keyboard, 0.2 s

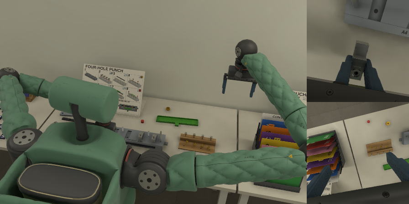R 390 784 1170, 0 100 0, -98 0 21, 110. L -245 1220 1320, -1 100 1, 97 1 -23, 24. Base. Camera 1296, 1 59 81, 100 -2 0

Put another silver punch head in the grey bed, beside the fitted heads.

R> s1 L> d47 r4 w26 x24
